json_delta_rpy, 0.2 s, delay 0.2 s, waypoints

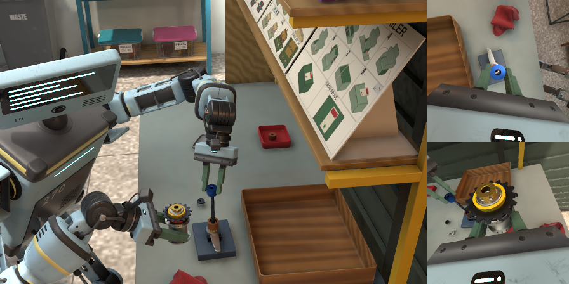R 601 -116 227, 62 61 -50, 70 -72 -1, 44. L 573 96 199, 8 -43 -90, -99 -16 -1, 30. Base. Camera 1126 -899 1062, -41 74 -53, 88 47 -1

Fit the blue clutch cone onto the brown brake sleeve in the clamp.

{"right": {"position": {"x": -1.0, "y": -0.4, "z": 1.7}, "rotation": {"roll": -0.2, "pitch": 0.0, "yaw": -0.7}, "grip": 0.33}, "left": {"position": {"x": -0.6, "y": -0.9, "z": -8.1}, "rotation": {"roll": 0.0, "pitch": 0.0, "yaw": 8.7}, "grip": 0.18}, "base": {"forward": -0.1, "left": 0.0, "turn_left": 0.0}}
